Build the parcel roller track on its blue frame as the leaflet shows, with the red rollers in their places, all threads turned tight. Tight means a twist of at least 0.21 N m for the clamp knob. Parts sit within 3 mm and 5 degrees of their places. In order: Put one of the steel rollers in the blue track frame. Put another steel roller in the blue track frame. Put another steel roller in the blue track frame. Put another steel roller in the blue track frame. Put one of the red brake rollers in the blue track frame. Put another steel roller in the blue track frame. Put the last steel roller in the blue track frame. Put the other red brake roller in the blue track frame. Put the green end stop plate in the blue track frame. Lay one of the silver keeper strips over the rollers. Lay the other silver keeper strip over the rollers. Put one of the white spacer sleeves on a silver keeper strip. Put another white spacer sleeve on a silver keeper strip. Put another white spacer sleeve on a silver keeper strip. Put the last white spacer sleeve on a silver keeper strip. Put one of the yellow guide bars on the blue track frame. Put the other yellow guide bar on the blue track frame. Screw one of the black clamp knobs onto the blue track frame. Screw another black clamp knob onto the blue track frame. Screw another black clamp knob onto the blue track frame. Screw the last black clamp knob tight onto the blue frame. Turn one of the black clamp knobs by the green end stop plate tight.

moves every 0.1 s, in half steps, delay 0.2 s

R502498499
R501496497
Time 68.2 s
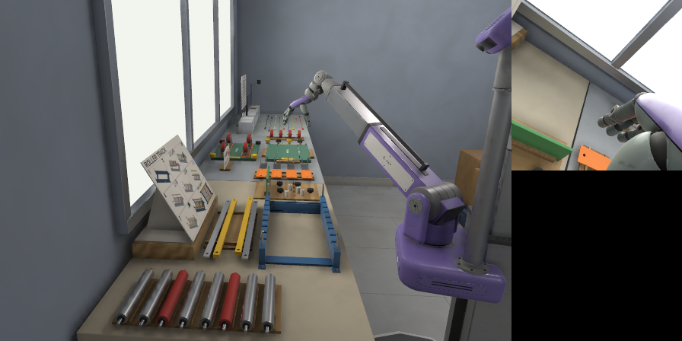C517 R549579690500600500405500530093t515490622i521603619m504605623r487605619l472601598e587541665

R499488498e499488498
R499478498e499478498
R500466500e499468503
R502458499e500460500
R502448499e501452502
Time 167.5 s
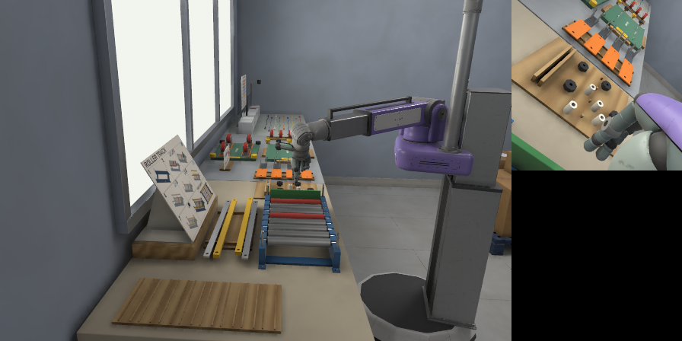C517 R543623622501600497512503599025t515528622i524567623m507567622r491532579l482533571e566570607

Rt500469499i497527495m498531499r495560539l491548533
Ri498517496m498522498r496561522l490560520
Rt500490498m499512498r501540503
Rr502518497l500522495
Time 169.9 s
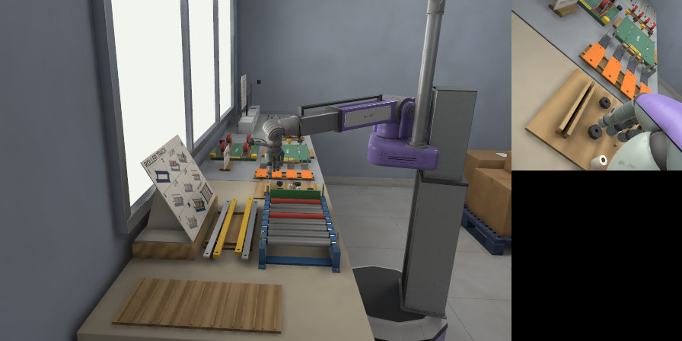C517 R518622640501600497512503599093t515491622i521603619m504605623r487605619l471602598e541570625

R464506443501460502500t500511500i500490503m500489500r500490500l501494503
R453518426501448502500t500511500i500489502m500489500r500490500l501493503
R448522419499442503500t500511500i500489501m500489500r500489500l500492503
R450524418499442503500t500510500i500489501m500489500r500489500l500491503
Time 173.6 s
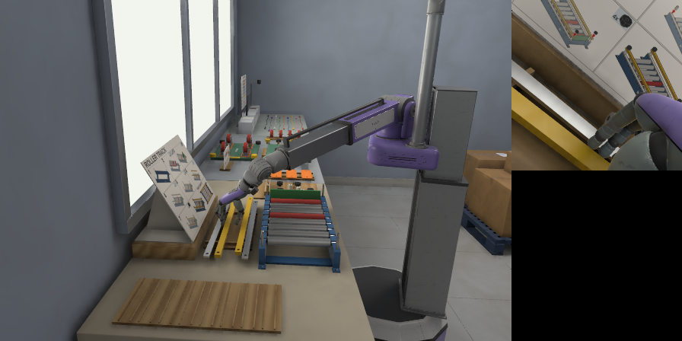C517 R478650574500600500400500508034t515523622i521572623m504573623r488573620l472574607e526594591

R514462508501500502500t500501500i500498500m500498500
R532466516500500506500t500505499i500497500m500498500
R550478524500500511500t499500500i500499500l500505500
R560490529500500513500t500503499i500498499m500498499l500501500
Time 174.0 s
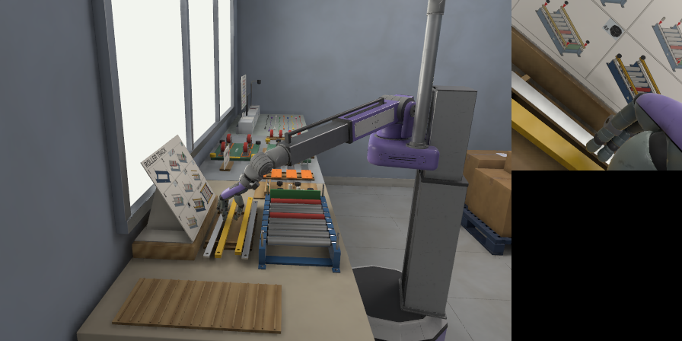C517 R479644575499600500400499508026t515527622i521568623m504568623r488568620l472569608e527590591

R557498528502500510500t500500501i500500499m499500500l500499500
R545498524501500508500i500501500
R526498514i500501501
R511498507501500502500
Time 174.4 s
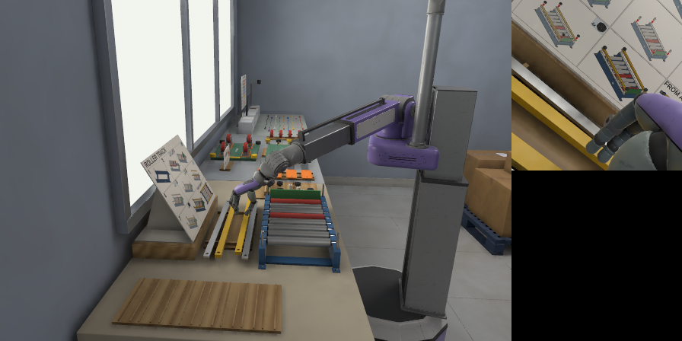C517 R490642580492600501401492508022t515529622i521566622m504566623r488567620l472570608e540589596

Rm501500500l500501500
hold
hold
Rl500501500
R503498501
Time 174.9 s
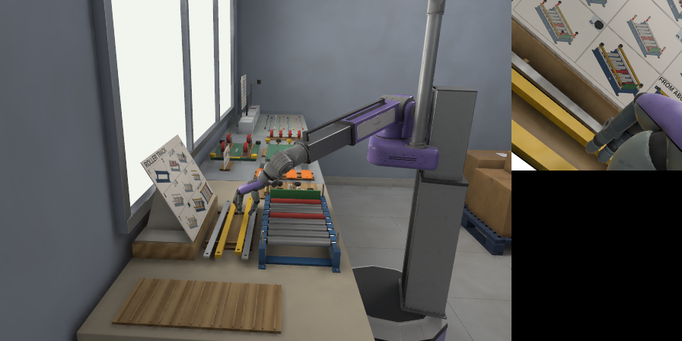C517 R492642581490600501401490508023t515529622i521567623m504567623r488567620l472570608e544590598

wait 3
R501510502
R501524502
R501530502
R500524500
R501516502
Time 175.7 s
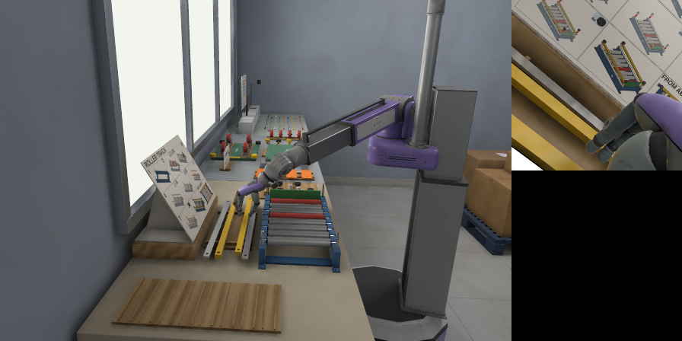C517 R492645581490600501401490508023t515529622i521567623m504567623r488567620l472571608e544592598

R501510502
hold
R501502502
R494502502t500499500
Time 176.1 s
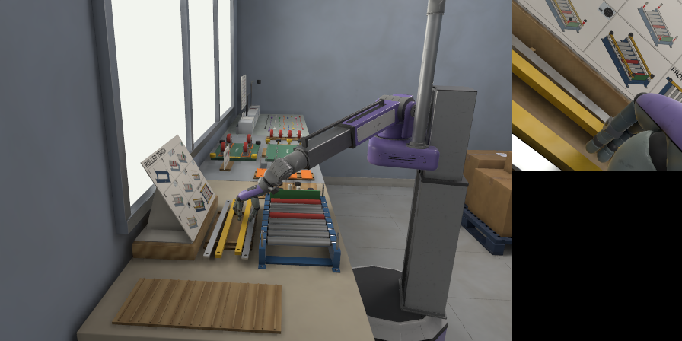C517 R492649581490600501401490508023t515529622i521567623m504567623r488567620l472571608e544596598

R488502502
R484502502501500502500
R484502504
R484502504
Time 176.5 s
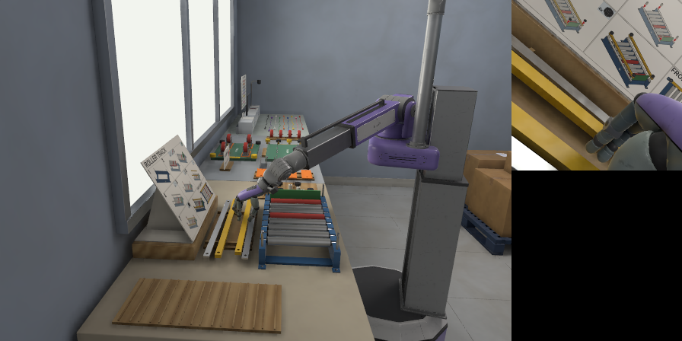C517 R491649581490600501401490508024t515527622i521567623m504567623r488567620l472571608e543596598

R484500504t500501499
hold
R497494503
R503482501
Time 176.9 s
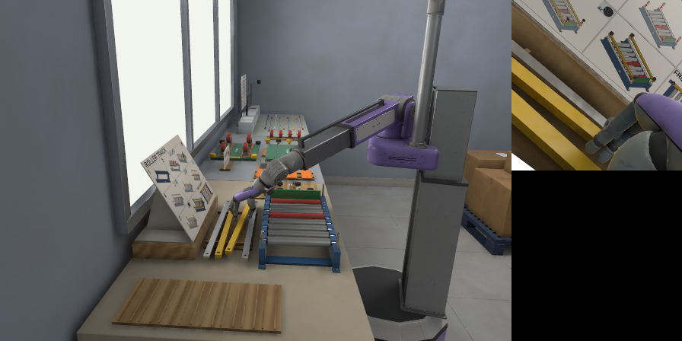C517 R488649582490599501401490508024t515528622i521567623m504567623r488567620l472571608e541596597

R503470501
R494464496500500494500t500500501
R481464488498500488500
R462476478497500482500
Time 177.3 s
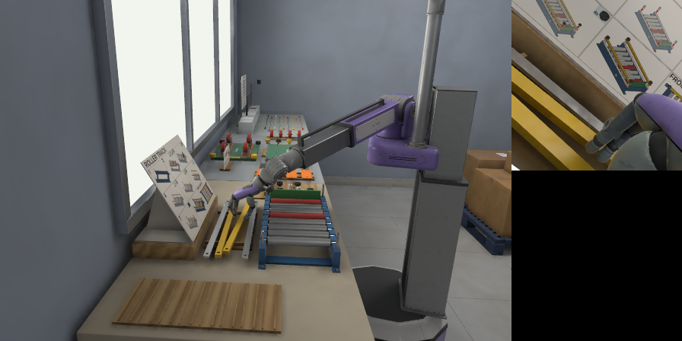C517 R487647582489599501401489508024t515528621i521567623m504567623r488567620l472571608e540594598

R450488474498500477500
R450498474500500477500
R460496479499500481500
R479496489498500488500
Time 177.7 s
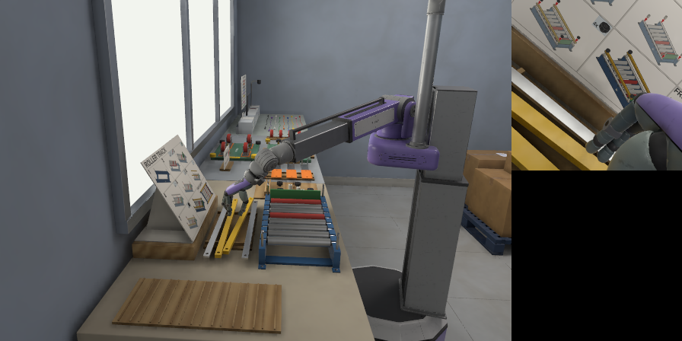C517 R481642578501600500400501508024t515528622i521567623m504567623r488567620l472571608e529587594

R493496498
hold
hold
hold
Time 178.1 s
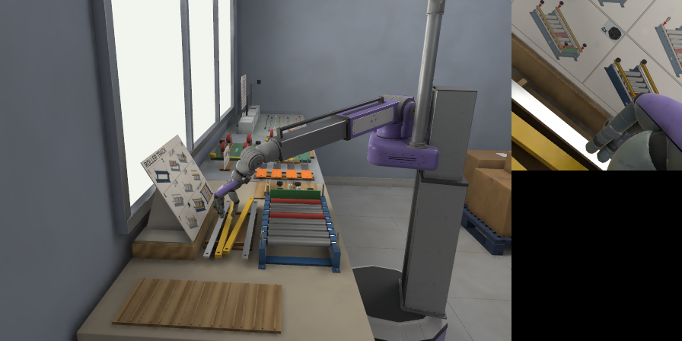C517 R476642575511599499401511508024t515528622i521567623m504567623r488567620l472571608e519585591

R518496502499500503500
R535494502496500506500
R563492502493500509500
R581490506490500512500
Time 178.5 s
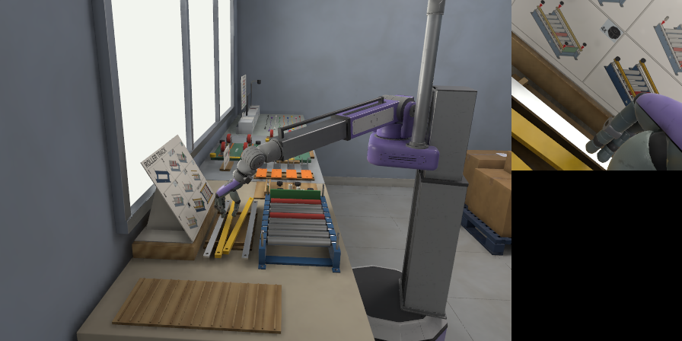C517 R478642575510599499401510508024t515528622i521567623m504567623r488567620l472571608e520585591

R588492506490500514500
R581496504490502512500
R553508504
R522518502497500503500
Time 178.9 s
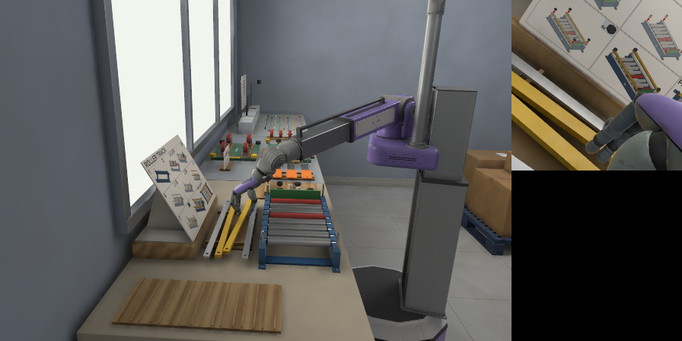C517 R493641575501600492400502508024t515528622i521567623m504567623r488567620l472571608e538586595

R504518500
hold
hold
hold
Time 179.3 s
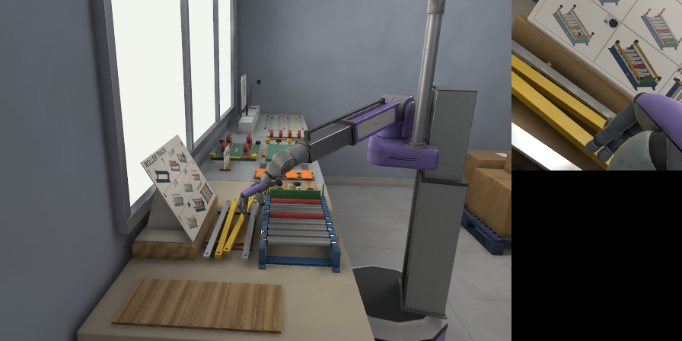C517 R497644575498599490400499508024t515528622i521567623m504567623r488567620l472571608e546589597

R501510502
R501522502499500498500
R501526502
R501524502
R503520501
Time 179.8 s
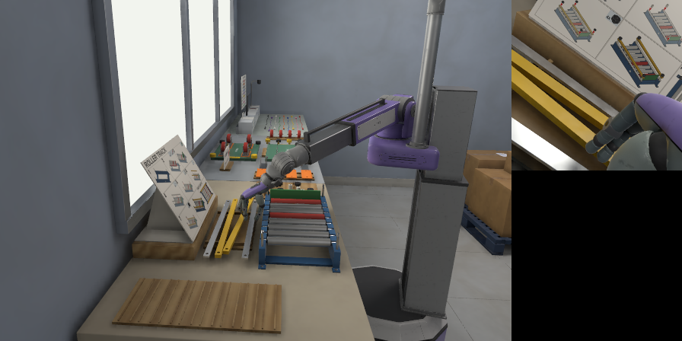C517 R497646575499599490400500508024t515528622i521567623m504567623r488567620l472571608e545591597

R503516501
R503514501
R501512502t500503500i500497500m500498500r500498500l501503500
R501508502500496500500t500504499i500495500r500497500l501500500
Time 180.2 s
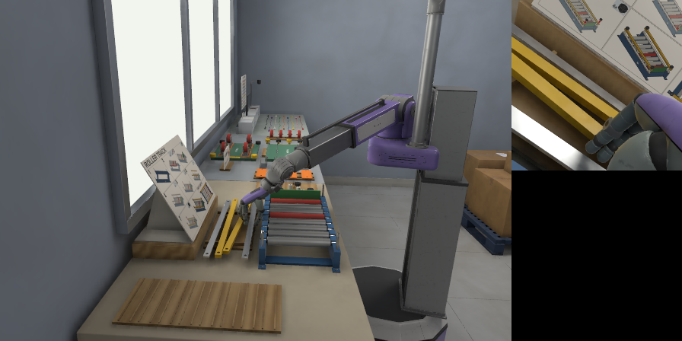C517 R497651575499599490400500508024t515528622i521567623m504567623r488567620l472571608e545595597

R501504502501492502500t501509497i500492498m500498499r500492500l500496500
R501500502501490502500t502518493i499489497m500496498r500493500l500491500
R501498502501490502500t503527488i499484495m500493497l500490500
Rt503527487i499483495r500495498
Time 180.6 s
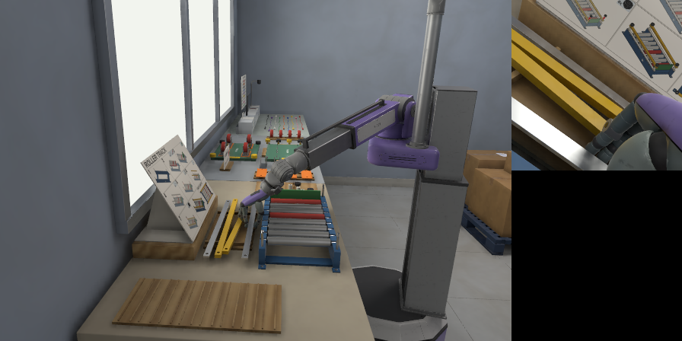C517 R497653575499599490400500505017t515531622i521563623m504564623r488564620l473570608e545597598

R501498502498496501500r501494498
Rt502525488i500482495m500494498
Rr501495498
hold
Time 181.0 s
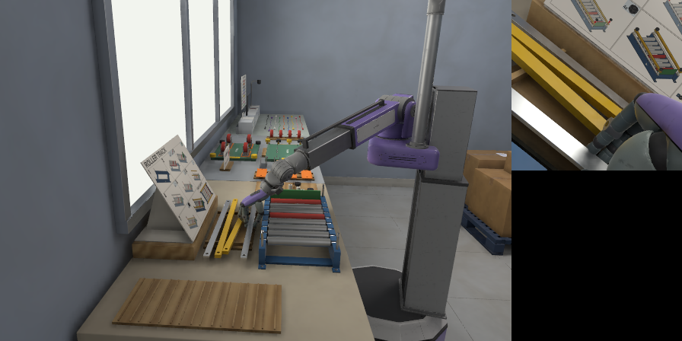C517 R497653575499599490400499500014t516534621i520563623m504563622r487561620l472561608e545597599

R503498501
hold
R503486501
R503466501
R504436500
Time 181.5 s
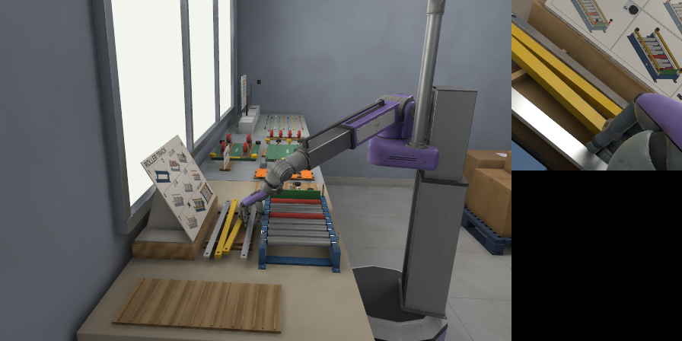C517 R497653575499599490400499500014t516534621i522564623m504563622r488561619l473560608e545597599

R511404500
R525388499
R542382499t500525489r500496499
R563392496
